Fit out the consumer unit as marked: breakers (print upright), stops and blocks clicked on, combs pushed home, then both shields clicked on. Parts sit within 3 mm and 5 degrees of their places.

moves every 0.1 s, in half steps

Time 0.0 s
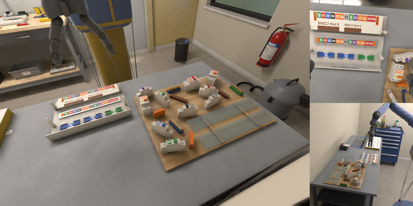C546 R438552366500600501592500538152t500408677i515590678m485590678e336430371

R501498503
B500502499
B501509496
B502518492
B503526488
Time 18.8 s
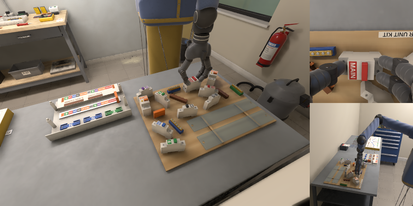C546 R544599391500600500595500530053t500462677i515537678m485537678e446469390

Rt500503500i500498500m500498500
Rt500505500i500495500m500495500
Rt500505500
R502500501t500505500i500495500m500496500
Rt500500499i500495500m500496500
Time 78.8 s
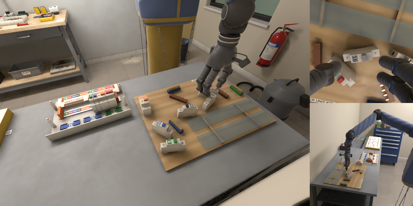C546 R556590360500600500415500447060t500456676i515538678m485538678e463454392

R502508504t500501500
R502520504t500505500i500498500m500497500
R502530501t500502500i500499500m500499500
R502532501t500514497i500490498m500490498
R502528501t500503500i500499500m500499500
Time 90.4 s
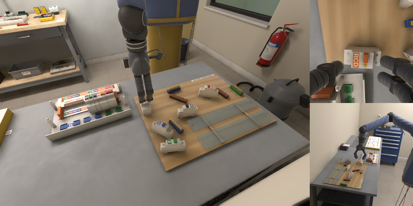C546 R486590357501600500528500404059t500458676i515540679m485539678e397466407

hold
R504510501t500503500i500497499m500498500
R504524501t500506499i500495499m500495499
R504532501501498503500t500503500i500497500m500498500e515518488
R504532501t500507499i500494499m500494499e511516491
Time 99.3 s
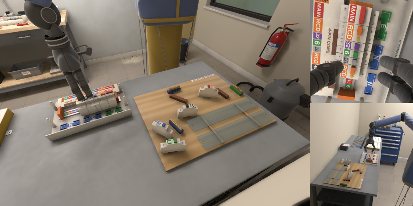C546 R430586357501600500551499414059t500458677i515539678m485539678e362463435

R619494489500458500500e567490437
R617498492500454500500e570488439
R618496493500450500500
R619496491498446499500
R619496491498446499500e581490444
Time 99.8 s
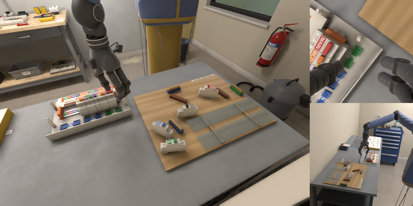C546 R461586354501600500583499444059t500458677i515540678m485539678e382459418

R619498491500444500500e589488444
R620496490500444500500e595492446
R619498491500446500500e593492452
R618496493498448499500e595494456
R618496493498448499500e597496460
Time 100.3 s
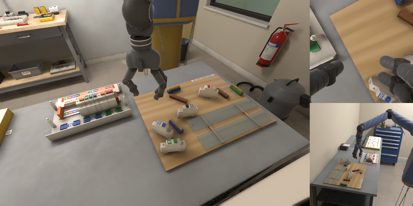C546 R493586351500600500600500493059t500458677i515540678m485539678e408455404

R619498491498452499500e601500462
R619496491500456500500e606498465
R617496492500460500500e607496471
R601502493497468501500
R581508494498478499500
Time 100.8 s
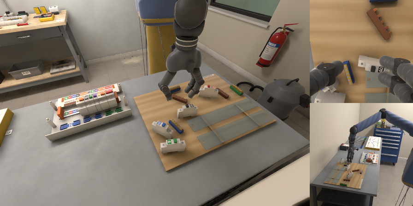C546 R524586348500600500595500532059t500459677i515540678m485539678e436453395

R553514497498486499500
R527520499498490499500
R511514502
hold
hold
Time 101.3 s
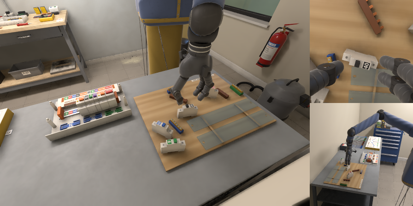C546 R531590347500600500592500539059t500459677i515540678m485540678e443456393

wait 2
R502498501
R501498503
hold
R501498503
hold
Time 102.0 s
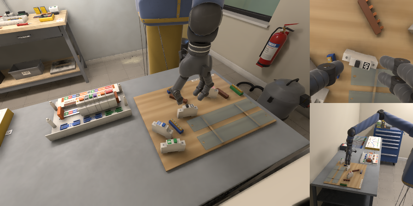C546 R531590347501600500592500539059t500459677i515540678m485540678e443456393

hold
R501510503t500504500i500497500m500497500
R501522503t500508498i500495499m500495499
R501532503t500503500i500497500m500497500
R501532503t500508498i500494499m500494499
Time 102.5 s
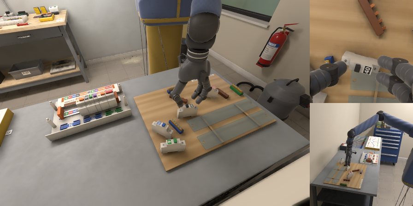C546 R531596348500600500592500539050t500464676i515536677m485536677e443459392

R501528503t500498501i500500501m500500501
R502520501e511516495
R502508501
Rm500501500
hold
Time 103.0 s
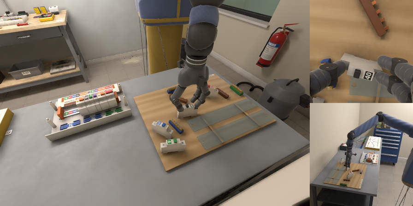C546 R531600348501600500592500539051t500462677i515536678m485536678e444462392

hold
Rt500509500i500491500m500491500
Rt500504499i500497499m500497499
Rt500514496i500489497m500489497
Rt500501500i500495500m500499500
Rt500499501i500497501m500501501
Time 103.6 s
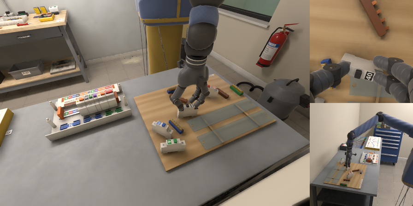C546 R531600347501600500592500539037t500469675i515527677m485531677e444462392

Ri500498502
Rt500509498i500496499m500494499
Rt500523492i500485495m500482495
Rt500534486i500476491m500473491
Rt500531486i500479491m500471490
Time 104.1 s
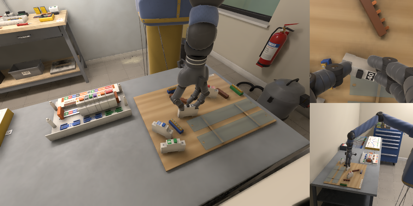C546 R530600347501600500592499539028t500474675i515515674m485533678e444462392

Rt500528488i500487495m500468489
Rt500523491i500497500m500469491
Rt500519493i500503503m500471492
Rt500517494i500506503m500474493
Rt500514496i500506503m500476494
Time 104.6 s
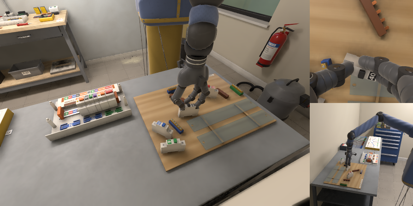C546 R531599347501600500592499539022t500476675i515505671m485535678e443462392

R502490504t500510497i500507503m500479495
R502472504t500510497i500506502m500480495
R502446501t500509497i500505502m500481496
R502424501t500508497i500504501m500482496
R491410503502496501500m500479495e490448515
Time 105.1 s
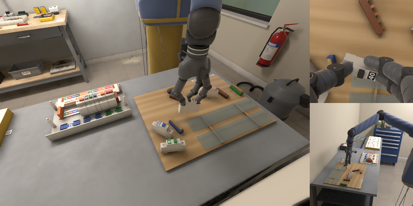C546 R530590347501600500592499539027t500474676i515513675m485534679e442456393

R468400505501490503500e474432524
R436420505499480502500t500511497e447440529
R403456507500468500500t500513496i500499499e422464529
R382486507502460501500i500498499m500479494e412480530
R377498506502454501500t500514495e413484533
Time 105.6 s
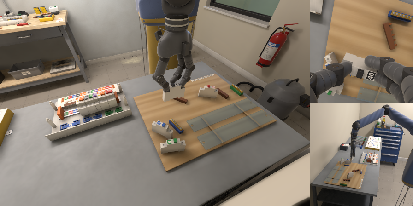C546 R510574349500600500581500559028t500473676i515514674m485533679e425442402

R379498508502448501500t500514496e416484535
R381496509502446501500e407510534
R381494509502444501500e406516535
R379498508502440501500e407522538
R379496508501438503500t500512496m500482495e410524541
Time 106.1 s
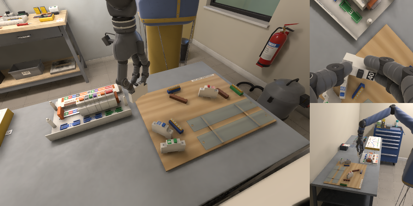C546 R477574350500600501541499591027t500474676i515513674m485533679e399442413

R379498508501438503500t500511497i500501501m500483496e420516543
R379496508502438501500t500510497e418522546
R381496509502440501500i500502501m500482495e420526547
R379498508502442501500m500483496
R380496506501446503500t500509497m500484496
